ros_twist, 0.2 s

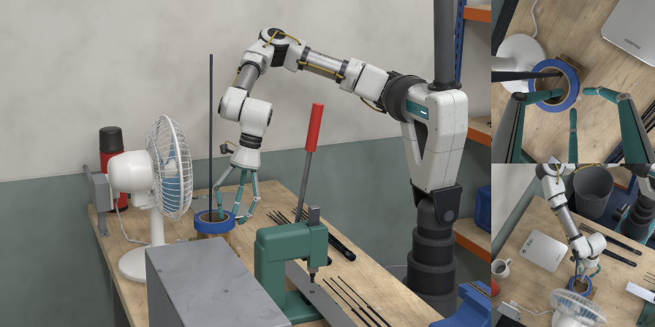R 584 -85 88, 26 3 -97, -96 -9 -26, 46, tips 0 -29 200, 25 15 200, -25 15 199. Base. Camera 1033 1628 816, -26 -91 -31, -96 28 -1

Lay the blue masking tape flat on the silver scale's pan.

twist: {linear: {x: -0.001, y: 0.001, z: 0.006}, angular: {x: 0.00, y: 0.00, z: 0.00}}
gripper: {position: 0.046}
thumb: {thumb_x: 0.000, thumb_y: 0.000, thumb_z: 0.000}
index: {index_x: 0.000, index_y: 0.000, index_z: 0.000}
middle: {middle_x: 0.000, middle_y: 0.000, middle_z: 0.000}
cmd_vel: {linear: {x: 0.000, y: 0.000}, angular: {z: 0.00}}
